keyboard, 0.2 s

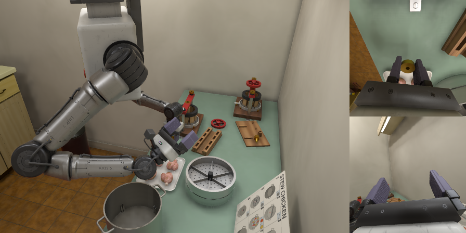R 30 500 698, 73 -49 48, 51 -9 -86, 94. L -7 865 1127, 0 100 1, 88 0 -47, 29. Base. Camera 1757, 0 54 84, 100 0 0

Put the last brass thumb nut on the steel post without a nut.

L> d7 r41 w15 x29
